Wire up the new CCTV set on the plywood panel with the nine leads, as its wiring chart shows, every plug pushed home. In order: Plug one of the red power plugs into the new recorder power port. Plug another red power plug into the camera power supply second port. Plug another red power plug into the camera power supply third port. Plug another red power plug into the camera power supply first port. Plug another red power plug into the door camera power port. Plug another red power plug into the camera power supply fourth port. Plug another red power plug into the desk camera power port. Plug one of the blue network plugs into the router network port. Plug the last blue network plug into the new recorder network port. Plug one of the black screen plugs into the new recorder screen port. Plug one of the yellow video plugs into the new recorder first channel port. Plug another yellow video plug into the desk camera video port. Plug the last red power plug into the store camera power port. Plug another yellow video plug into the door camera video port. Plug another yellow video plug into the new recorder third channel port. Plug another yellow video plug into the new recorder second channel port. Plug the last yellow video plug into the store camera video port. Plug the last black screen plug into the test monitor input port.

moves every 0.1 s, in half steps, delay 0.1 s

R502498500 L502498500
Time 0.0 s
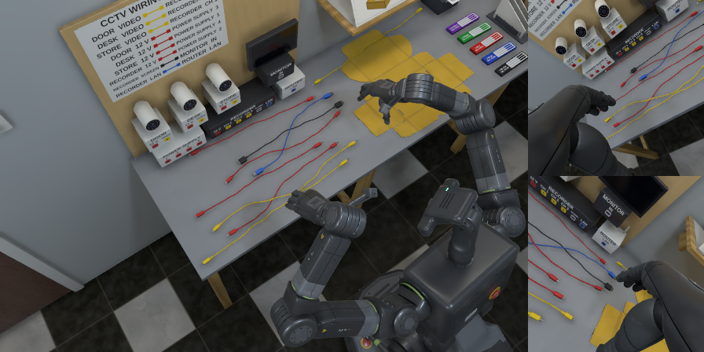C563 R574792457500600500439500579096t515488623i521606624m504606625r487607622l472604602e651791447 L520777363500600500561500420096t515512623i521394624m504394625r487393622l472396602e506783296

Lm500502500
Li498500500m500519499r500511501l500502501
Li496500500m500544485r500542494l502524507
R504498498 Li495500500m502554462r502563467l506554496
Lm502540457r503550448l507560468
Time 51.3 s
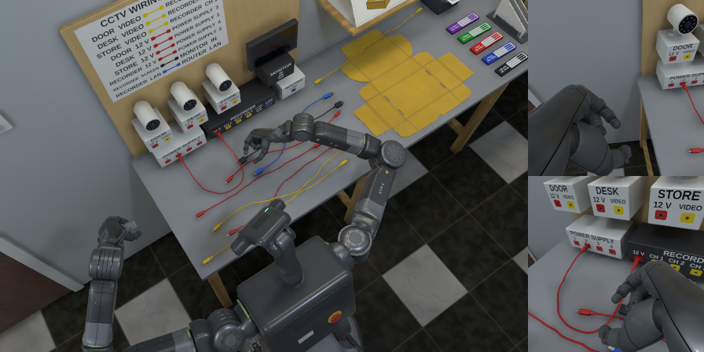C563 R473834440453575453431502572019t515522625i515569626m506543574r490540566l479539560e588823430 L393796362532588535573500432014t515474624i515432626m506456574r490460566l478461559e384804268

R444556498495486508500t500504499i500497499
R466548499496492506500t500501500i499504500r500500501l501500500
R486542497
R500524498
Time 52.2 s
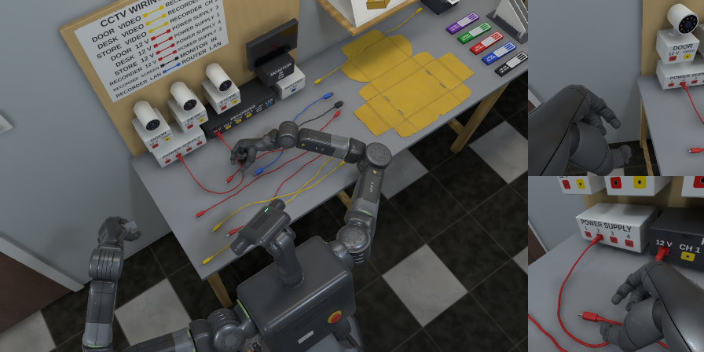C563 R462848439454571446424500566016t515525624i515567625m506544574r490540566l479539559e579832433 L393796362532588535573500432014t515474624i515432626m506456574r490460566l478461559e384804268

R487508485507498493500
R474516472513498489500
R467522467517498487500
R467524469515498489500t500503500i500499500
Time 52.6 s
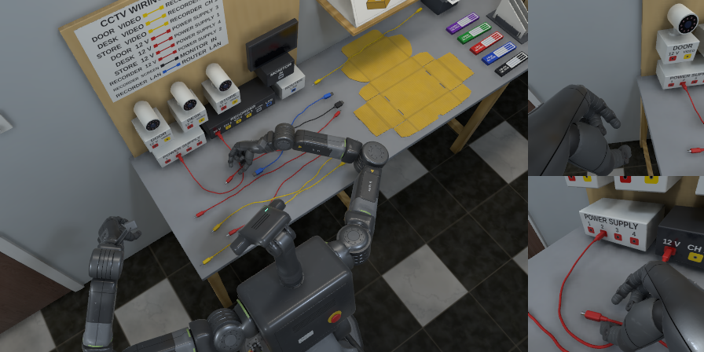C563 R459850437458575449423500564016t515525624i515567625m506544574r490540566l479539559e575831434 L393796362532588535573500432014t515474624i515432626m506456574r490460566l478461559e384804268

R478528476509498491500t500508500i501493500
R491526487t500507500
R500516494t500506499i500495499m500500499r500500499
Rt499500500i499500500m500499500r500500499
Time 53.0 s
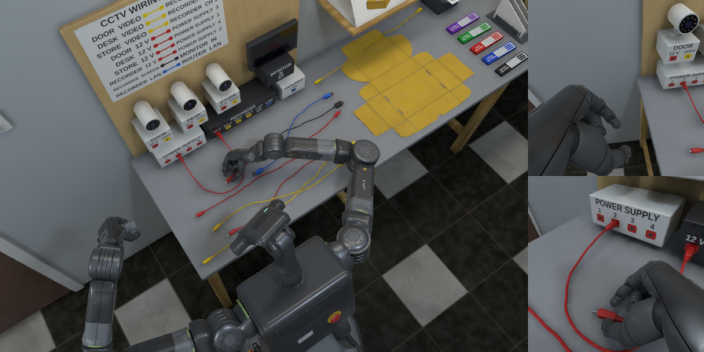C563 R454856432463581454423501563007t516531624i516562625m506544574r490540566l479539559e570831435 L393796362532588535573500432014t515474624i515432626m506456574r490460566l478461559e384804268

Rt499503500i500498501r500501500
Rm500500501
Rt498504500i500497500
Rt499506498i501494498
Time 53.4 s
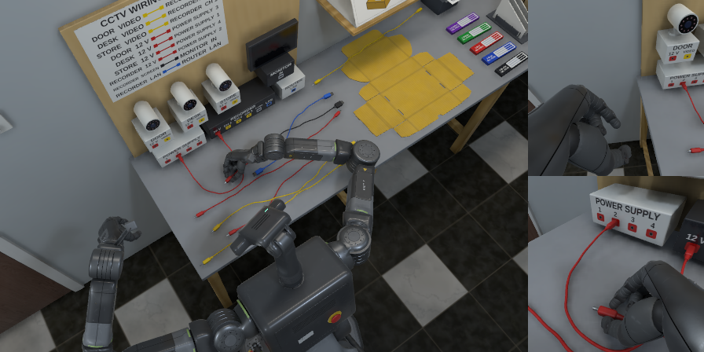C563 R455856432463581454423500563003t517533624i516559625m506543574r490541566l479539559e570832435 L393796362532588535573500432014t515474624i515432626m506456574r490460566l478461559e384804268

Rt500516495i502485495m500500497r500500497l500500498
Rt501524491i504478491
Rt501524491i504478491m500500497r500500497l500500497
Rt501523491m500500497r500500497
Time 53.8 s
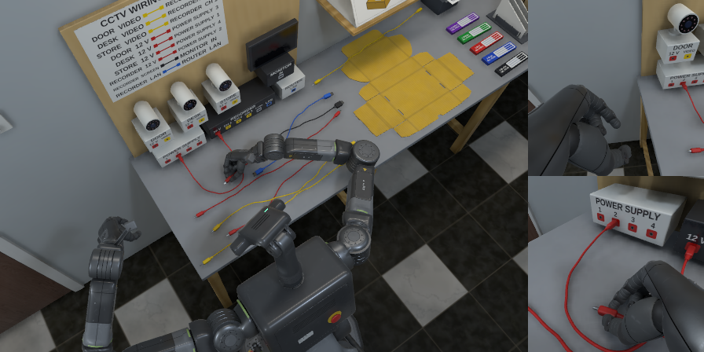C563 R454856432463581455423500563000t517535624i516557625m506544572r490541564l479540558e570832435 L393796362532588535573500432014t515474624i515432626m506456574r490460566l478461559e384804268

Rt501521492i504480492m500500497r500500497l501501498
Rt500519493i503482493m500500497r500500497l501501498
Rt500517494i503485494m500500497r500500497l500501498
R502490498t499513496i502488496m500500497l500500498
R502464498500500500500t499511497i502490497m500500497r500501497l500500498
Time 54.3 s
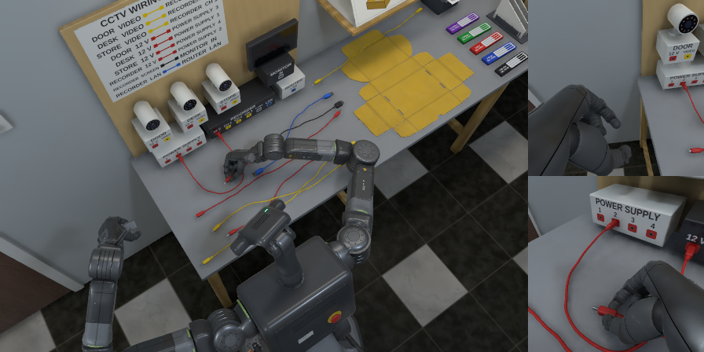C563 R454856432463581455423500563000t517535624i516556625m506544568r490541560l479541554e570832435 L393796362532588535573500432014t515474624i515432626m506456574r490460566l478461559e384804268

R502446496500508502500t499509498i501492498m500500497l500501498e498470504
R501448488500520504500t500505499i501496499m500501498
R501466484498532506500m500500501r499501501l500500501
R499480482496536506500m500500502r499500502
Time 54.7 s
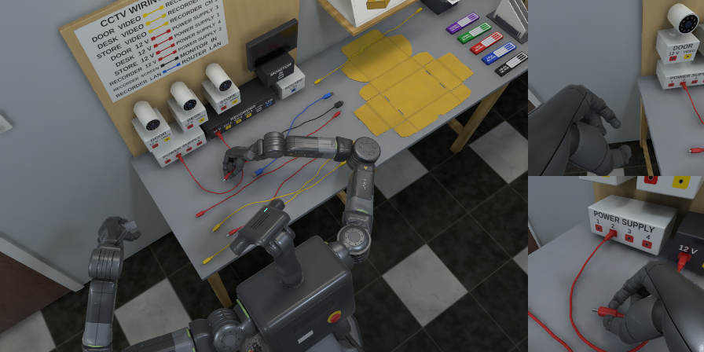C563 R454849431459581457427500568001t515535625i516558626m507544564r490542557l478541552e570827436 L393796362532588535573500432014t515474624i515432626m506456574r490460566l478461559e384804268

R499490484494538506500t500504499m500499503r500500503l500499502
R497492484496538506500t500503499i500496499m500500503r500499503l501499502
R499492484497538508500i500497499m500500503r500499503l501499503
R499492484497538508500t500502499m500500503
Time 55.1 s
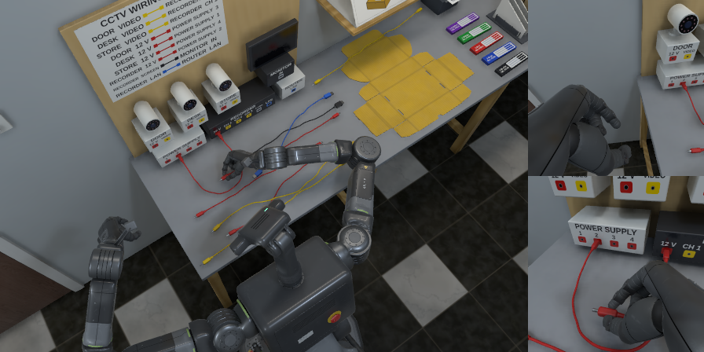C563 R453846429445578468448499585001t515535625i516558626m507544567r490541560l478540554e569826436 L393796362532588535573500432014t515474624i515432626m506456574r490460566l478461559e384804268

R499492484496538506500r500500502l500500502
R499492486496538506500i500498499m500500502r500500502
R499490486496536506500i500497499m500500502l500500501
R499492488496532506500t501506499i500495499m500500501
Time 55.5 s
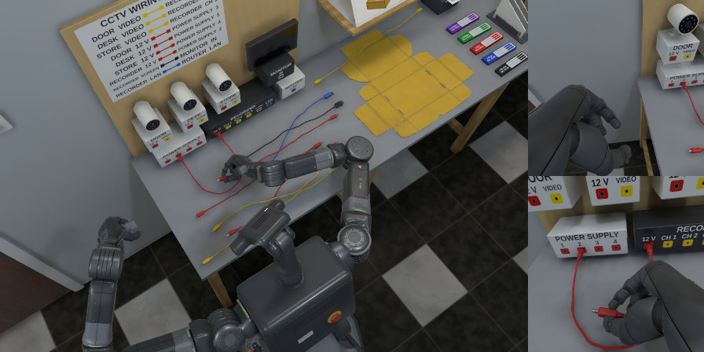C563 R452844426435574483473498596002t515534624i516558626m507544570r490541563l478540557e563827437 L393796362532588535573500432014t515474624i515432626m506456574r490460566l478461559e384804268

R499492490498526504500m500500499r500500499l501500499
R499494492498520502500i501495498m500500498r500500498
R502496494498512502500m500500497l500500498
hold
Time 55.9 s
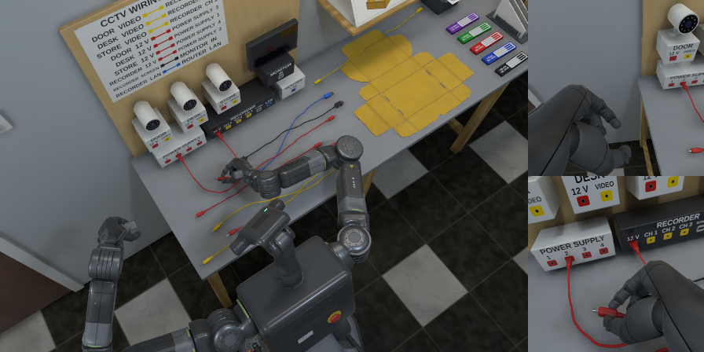C563 R451843425430571495493500600001t515535625i516558626m507544570r490541562l479540556e555827437 L393796362532588535573500432014t515474624i515432626m506456574r490460566l478461559e384804268

R502498500500502500500
R502498500
hold
hold
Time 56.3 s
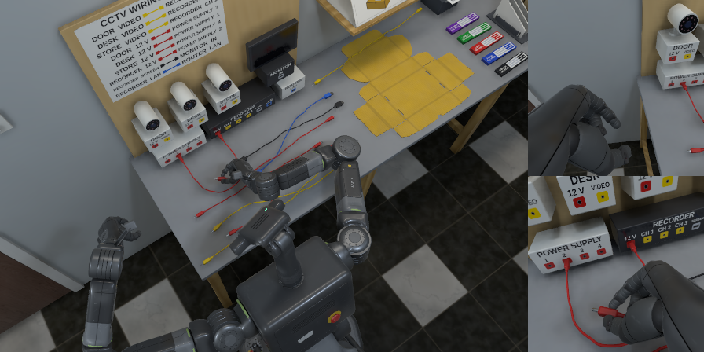C563 R451843424430571497496500600001t515535625i516558625m507544568r490541562l478540555e553827437 L393796362532588535573500432014t515474624i515432626m506456574r490460566l478461559e384804268

hold
hold
R504498500
hold
hold
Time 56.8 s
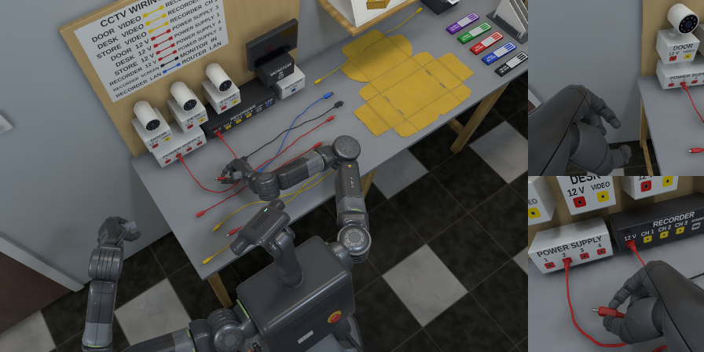C563 R451843424430571497495500600001t515535625i516558625m507544568r490541562l478540555e553827437 L393796362532588535573500432014t515474624i515432626m506456574r490460566l478461559e384804268

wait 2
B500507500
B499520501
B499535502
R493496491 B498546503
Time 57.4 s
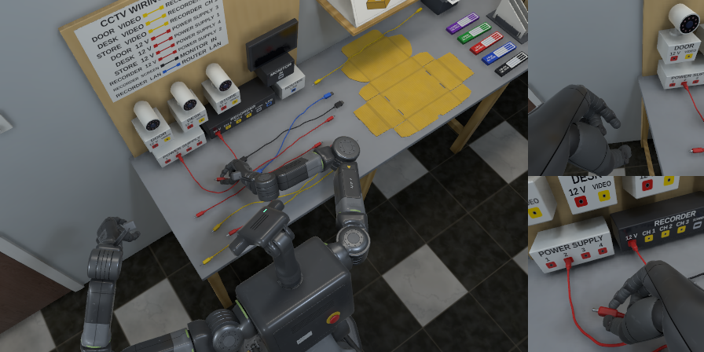C563 R449843423429571496495500600001t515535625i516558625m507544568r490541562l478540555e550827435 L392796361532588535573500432014t515474624i515432626m506456574r490460566l478461559e381804265

B498553503
B498553503
B498549502
B499542502
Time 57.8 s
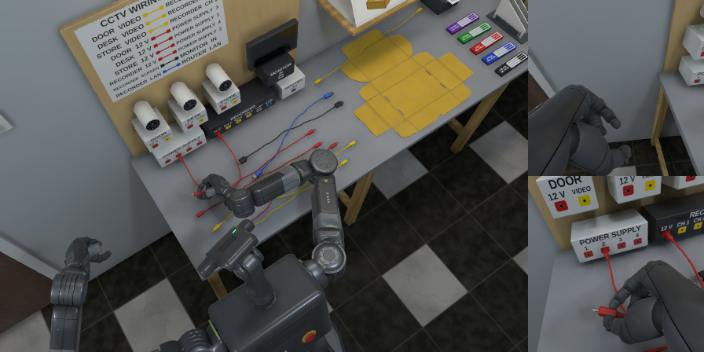C563 R429842409430571496494500600001t515535625i516558625m507544568r490541561l478540555e531827423 L371796345532588536574500433014t515474624i515432626m506456574r490460566l478461559e363804252

B499531502
B499516501
hold
hold
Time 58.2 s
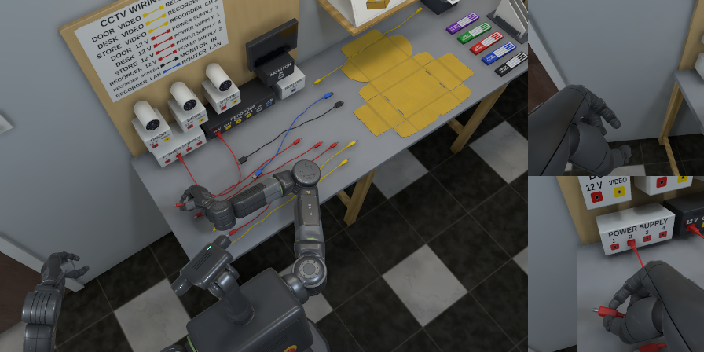C563 R417843400430571496494500600001t515535625i516558625m507544568r490541561l478540555e520828415 L360797337532588536574500433014t515474624i515432626m506456574r490460566l478461559e352804243

hold
hold
hold
hold
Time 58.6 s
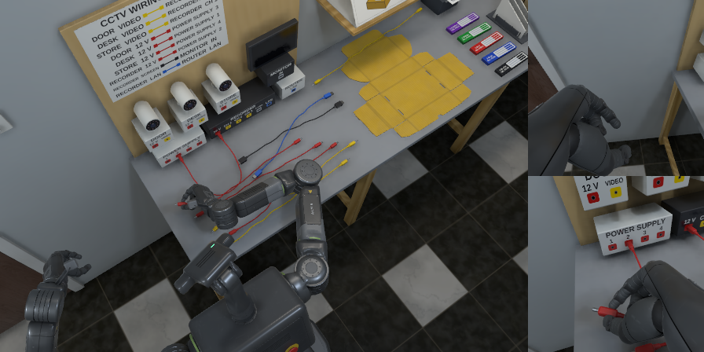C563 R418843401430571496494500600001t515535625i516558625m507544568r490541561l478540555e520827415 L361796338532588535574500433014t515474624i515432626m506456574r490460566l478461559e353804243

hold
R504498502
R507496511500508500500
R510496521500516500500
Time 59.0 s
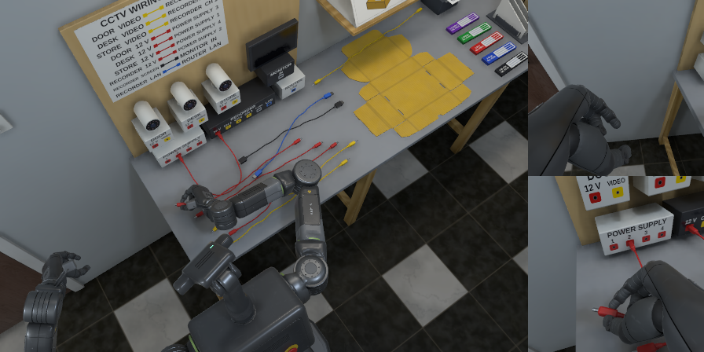C563 R418843401430571496494500600001t515535625i516558625m507544568r490541561l478540555e520827415 L361796337532588535574500433014t515474624i515432626m506456574r490460566l478461559e353804243

R512498529500524500500
R515502533500532498500
R515502535498538498500
R515504535498538498500e474484500
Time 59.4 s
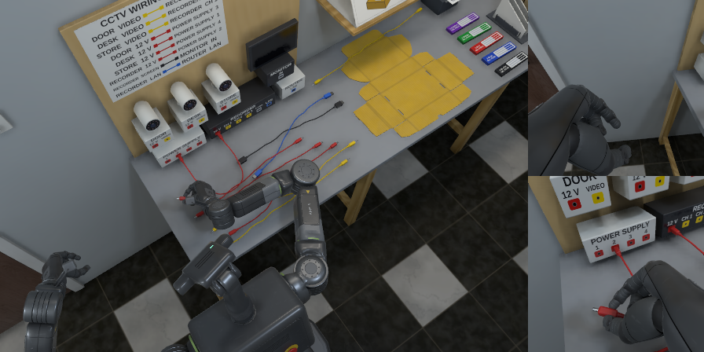C563 R420843407430571507510500599001t515535625i516558625m507544568r490541561l478540555e517827415 L361796337532588535574500433014t515474624i515432626m506456574r490460566l478461559e353804243

R515504535500538498500e474470500
R515502535500538498500e474464498
R515502535498538498500e474466496
R515504537498538498500e474466496
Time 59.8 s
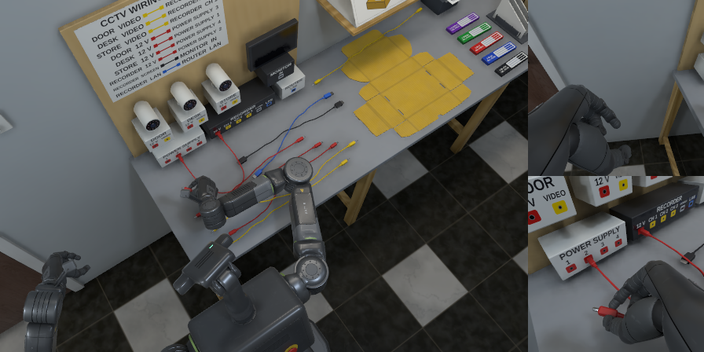C563 R423844415436572525537501593001t515535625i516558625m507544568r490541561l478540555e512822415 L361796337532588535574500433014t515474624i515432626m506456574r490460566l478461559e353804243

R513504535500538496500e472468496
R513504537500538496500e469470494 L502498500
R513502537500538498500e471470492
R515504539498538498500e473472492
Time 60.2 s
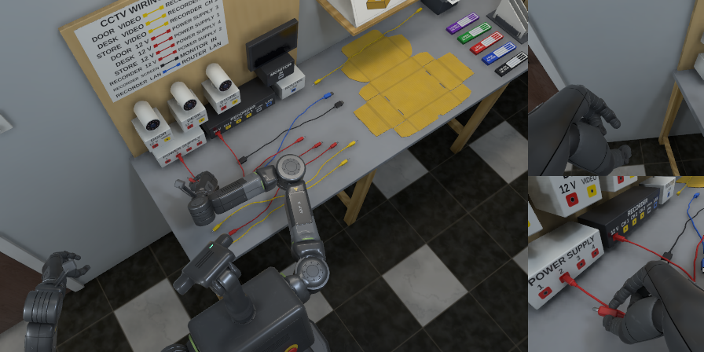C563 R425845424446574541561501579001t515535625i516558625m507544568r490541561l478540555e506815414 L361796337532588535574500433014t515474624i515432626m506456574r490460566l478461559e353804243

R510506547498534498500e475468490
R507512560498530498500e479464490
R499512568500518498500e487464491
R493514569e493466493
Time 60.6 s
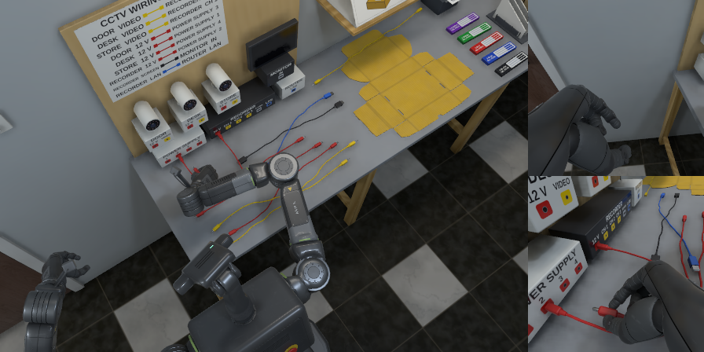C563 R428847434459575552579501561001t515535625i516558625m507544568r490541561l478540555e502808412 L361796337532588536574500433014t515474624i515432626m506456574r490460566l478461559e353804243

R486508555e487472491
R485500539t501506498r500501499e485486493
R490496521500500502500t501507498i501494499m500500499r500501498l501501499e490498497
Ri501495499
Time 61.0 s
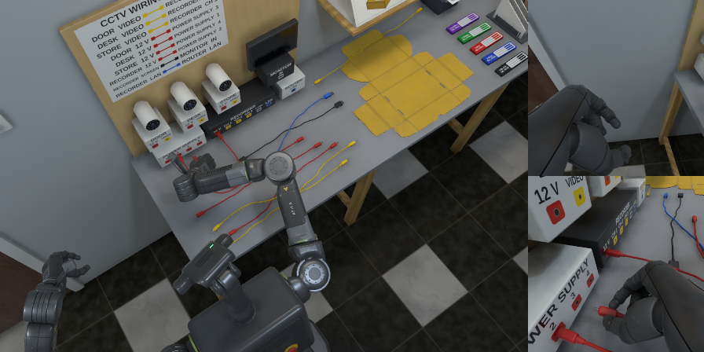C563 R425849447461575553581500559001t515535625i516558625m507544568r490541561l478540555e500803411 L361796337532588535574500433014t515474624i515432626m506456574r490460566l478461559e353804243

Rt500505499
hold
hold
R494498506500510498500t500504499i500496499m500500501r500500501l500499501
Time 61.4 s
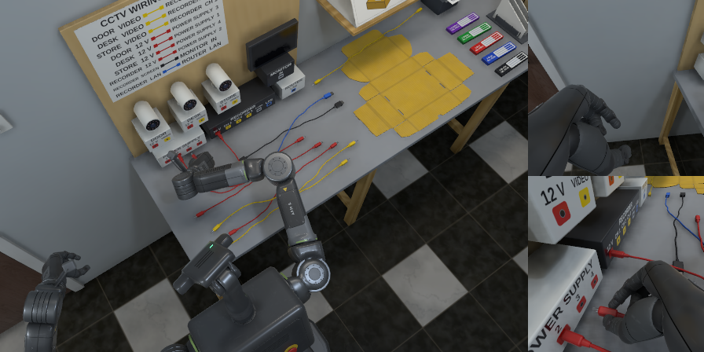C563 R424849447461575553581501559001t515535625i516558626m507544568r490541560l479541554e499803411 L361796337532588535574500433014t515474624i515432626m506456574r490460566l478461559e353804243

R489498513500520496500t500503499i500497499m500500502r500500502
R491498509500516498500t500502499r500499502l500499502
R498496502i500497499m500500502r500499502
Rm500500502l500500502
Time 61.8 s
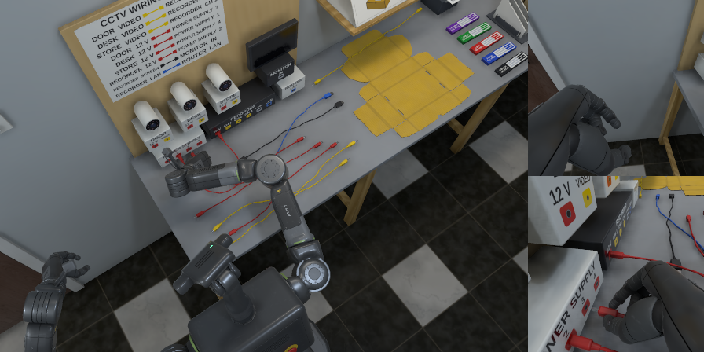C563 R423850449467576556586499551002t515535625i516559626m507544569r490541562l479540556e493804409 L360796337532588535574500433014t515474624i515432626m506456574r490460566l478461559e353804243

R504496500t500504499i500496499r500500501
Rt500506498i501495498m499500500l501500500
Rm500500498r500501499l501500499
R502498502498498500500r500501498l500500498
